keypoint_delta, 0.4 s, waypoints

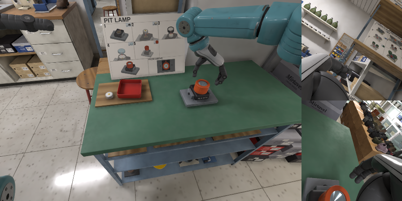R 228 330 434, 2 100 3, 89 0 -46, 75, tips 15 2 124, 21 92 125, 4 92 125. L -202 52 269, 75 7 66, 61 31 -73, 96, tips 15 12 123, 21 -106 124, 4 -106 125. Base. Camera 453, 0 73 68, 100 0 0

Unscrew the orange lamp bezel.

R500542506496500504494501482t500500500i500500500m500500500 L500500500500500500501499500 B500500500
